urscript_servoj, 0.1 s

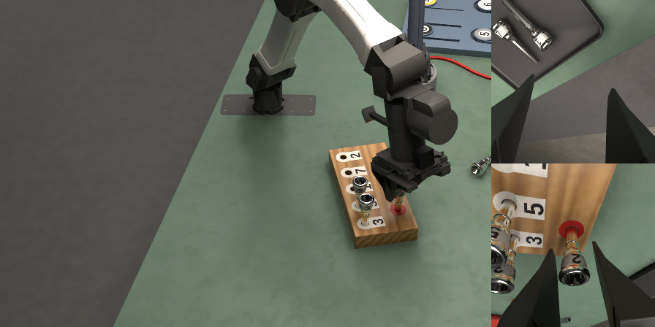R joints 38 28 80 57 91 2, 390 -46 73, 22 15 -96, -58 81 0, 38. L joints -13 -7 116 52 77 15, 341 315 106, 36 -15 -92, -39 88 -29, 75. Camera 1418 -136 1068, -73 -12 -67, -10 99 -7
servoj([0.6590, 0.4828, 1.4004, 0.9914, 1.5856, 0.0364]) # right
rq_move(124) # right
servoj([-0.2310, -0.1221, 2.0252, 0.9024, 1.3441, 0.2650]) # left
rq_move(0) # left

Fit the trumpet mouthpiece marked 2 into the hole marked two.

rq_move(205) # right
